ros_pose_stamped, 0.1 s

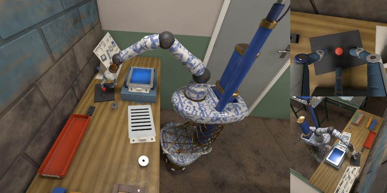R 718 -111 925, 45 -9 -89, -50 -85 -17, 64, tips 0 -40 147, 35 20 146, -35 20 146. Base. Camera 499 760 1612, -7 -73 -68, -100 6 3
pose: {position: {x: 0.7184, y: -0.1113, z: 0.9249}, orientation: {x: -0.933, y: 0.272, z: -0.235, w: 0.023}}
gripper: {position: 0.0643}
thumb: {thumb_x: 0.0000, thumb_y: -0.0402, thumb_z: 0.1466}
index: {index_x: 0.0349, index_y: 0.0203, index_z: 0.1465}
middle: {middle_x: -0.0346, middle_y: 0.0199, middle_z: 0.1464}
base: {forward: 0.0000, left: 0.0000, turn_left: 0.000}

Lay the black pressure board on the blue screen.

pose: {position: {x: 0.7205, y: -0.1123, z: 0.9219}, orientation: {x: -0.931, y: 0.276, z: -0.237, w: 0.024}}
gripper: {position: 0.0645}
thumb: {thumb_x: 0.0000, thumb_y: -0.0409, thumb_z: 0.1472}
index: {index_x: 0.0346, index_y: 0.0200, index_z: 0.1464}
middle: {middle_x: -0.0345, middle_y: 0.0199, middle_z: 0.1461}
